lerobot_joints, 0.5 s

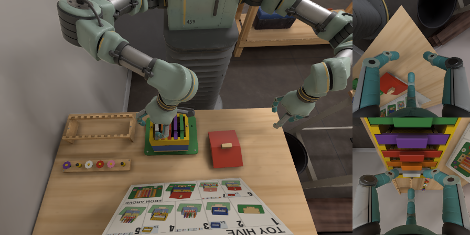R joints 109 23 -112 91 -122 119 -127, 526 -195 169, -1 -38 -93, 86 -47 19, 56, tips 0 -38 146, 32 19 146, -29 17 146. L joints 79 52 -74 104 -137 122 87, 487 289 104, 0 0 -100, 21 98 0, 59, tips 0 38 146, 33 -19 147, -33 -19 147. Torso joints 319. Base. Camera 781 -106 705, -46 -1 -89, 3 100 -3
{"right_j1.pos": 109.3, "right_j2.pos": 23.2, "right_j3.pos": -111.8, "right_j4.pos": 91.1, "right_j5.pos": -122.2, "right_j6.pos": 118.5, "right_j7.pos": -126.6, "right_grip.pos": 40, "right_thumb_x.pos": 0.0, "right_thumb_y.pos": -38.1, "right_thumb_z.pos": 146.1, "right_index_x.pos": 31.6, "right_index_y.pos": 19.0, "right_index_z.pos": 146.0, "right_middle_x.pos": -29.2, "right_middle_y.pos": 16.6, "right_middle_z.pos": 146.5, "left_j1.pos": 79.0, "left_j2.pos": 51.6, "left_j3.pos": -74.1, "left_j4.pos": 104.2, "left_j5.pos": -136.9, "left_j6.pos": 121.7, "left_j7.pos": 87.3, "left_grip.pos": 42, "left_thumb_x.pos": 0.0, "left_thumb_y.pos": 37.8, "left_thumb_z.pos": 146.2, "left_index_x.pos": 32.5, "left_index_y.pos": -18.9, "left_index_z.pos": 146.7, "left_middle_x.pos": -32.8, "left_middle_y.pos": -18.8, "left_middle_z.pos": 146.5, "t1.pos": 319.0, "forward.pos": 0.0, "left.pos": 0.0, "turn_left.pos": 0.0}

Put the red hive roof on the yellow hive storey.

{"right_j1.pos": 112.5, "right_j2.pos": 26.4, "right_j3.pos": -115.1, "right_j4.pos": 85.7, "right_j5.pos": -121.3, "right_j6.pos": 117.7, "right_j7.pos": -135.9, "right_grip.pos": 35, "right_thumb_x.pos": 0.0, "right_thumb_y.pos": -34.7, "right_thumb_z.pos": 147.0, "right_index_x.pos": 30.2, "right_index_y.pos": 17.8, "right_index_z.pos": 146.9, "right_middle_x.pos": -30.4, "right_middle_y.pos": 17.5, "right_middle_z.pos": 146.6, "left_j1.pos": 79.0, "left_j2.pos": 51.6, "left_j3.pos": -74.1, "left_j4.pos": 104.2, "left_j5.pos": -136.9, "left_j6.pos": 121.7, "left_j7.pos": 87.3, "left_grip.pos": 42, "left_thumb_x.pos": 0.0, "left_thumb_y.pos": 38.1, "left_thumb_z.pos": 146.3, "left_index_x.pos": 33.0, "left_index_y.pos": -19.2, "left_index_z.pos": 146.5, "left_middle_x.pos": -32.8, "left_middle_y.pos": -19.0, "left_middle_z.pos": 146.3, "t1.pos": 319.0, "forward.pos": 0.1, "left.pos": -0.2, "turn_left.pos": 0.0}
